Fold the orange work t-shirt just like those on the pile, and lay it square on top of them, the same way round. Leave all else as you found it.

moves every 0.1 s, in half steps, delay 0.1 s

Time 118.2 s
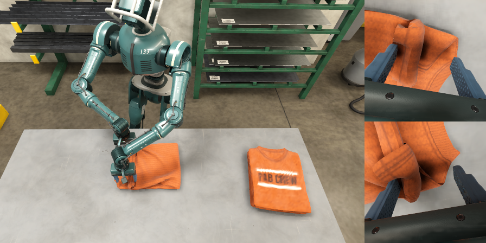C551 R432786424500600500400500494079e376715473 L435784377501600491400500494079e496711422

R516500502 L516500502 B504493500
R509500500 L511500500 B502496500
R504500500
hold
hold
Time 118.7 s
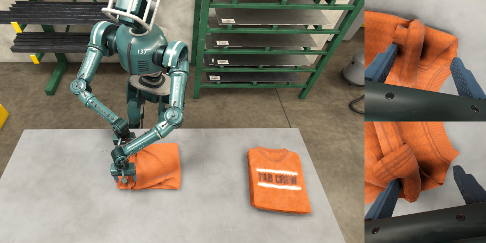C551 R432786424500600500400500494079e375715472 L435784377501600491400500494079e496711422

hold
hold
R504488500 L505488502503500501500
R510474502 L511474504504500500500
R516468502 L515468504507500501500
R520472500501500502480 L518472505507500501480
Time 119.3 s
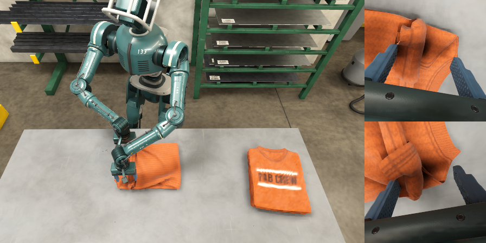C551 R433783424501600500400501494079e375714471 L436781378500600493400500494079e498710421

R526484500 L524484505506498499500
R529494501500500500461 L528494505504498500461
R532502499 L533502505
R536504497500500500460 L537504505502500499460
R538506497500500500468 L537506505502500499467
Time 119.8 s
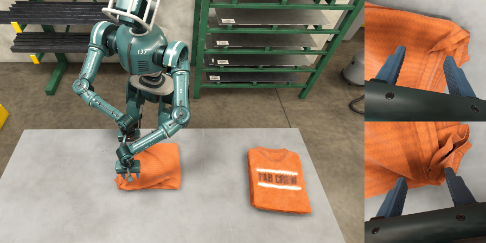C551 R440780424500600500400500494052e380713470 L443778379500600498400500494053e505709421

R535506496500500500460 L537506504503500501460
R530506498500500500466 L530506504503502501465
R523508498 L523510503
R517520499 L516520502502500499500
R511530500 L512530501
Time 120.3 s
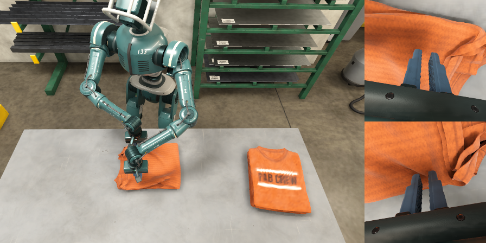C551 R448781424500600500400500494007e389714468 L451780380500600499400500494008e513709422

R509532500 L507532501
R504528500 L504530500
R502518499 L502518499
hold
hold
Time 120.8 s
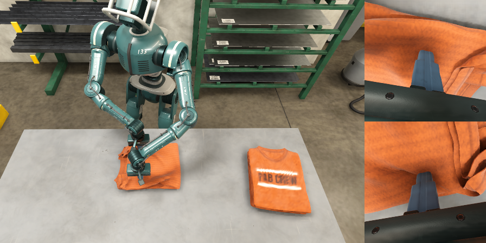C551 R450788424500600500400500494000e392717470 L453787380500600500400500494000e513712423

R500500500
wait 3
R496500500 L496500502
R490500498 L490500502
R481502495 L481502502
R473502494e480494498 L474502500
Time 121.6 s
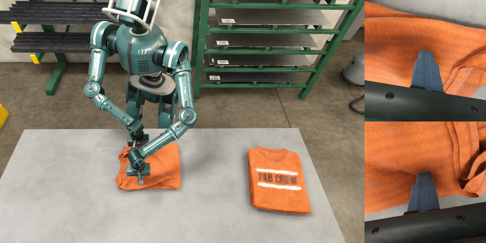C551 R449788424500600500400500494000e392717470 L452787381500600500400500494000e512712423

R469502494e476492500 L468502501
R466502493 L465502500
R467502495 L465502500
R468502497 L467502499
R468502497 L469502498
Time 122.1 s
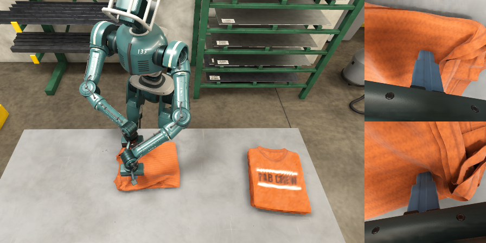C551 R441789422500600500400500494000e386716470 L444787381500600500400500494000e504713422

R469502498 L469502498
R467500499 L467500499
R464500498 L466500497
R464502498 L464500498
R464502498 L464500498
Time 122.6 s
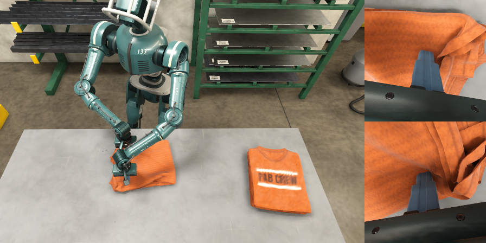C551 R433789421500600500400500494000e379716471 L436788380500600500400500494000e495714423

R467500499 L466502497
R467500499 L468502497500500500500
R471502499 L471500498
R476502500 L476500500
R485500500 L485502500
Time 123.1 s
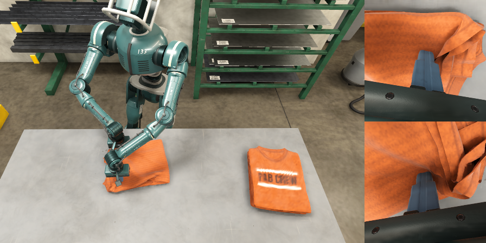C551 R424790421500600500400500494000e372716473 L427788380500600500400500494000e484714425

R490498502500500500510 L490498498500500500510
R497486503 L495486498
R500470504500500500520e488482497 L500470496500500500520
R503454507e484474494 L504452494e520474485
R504444509500500500512e482472495 L504442494500500500513e519466483
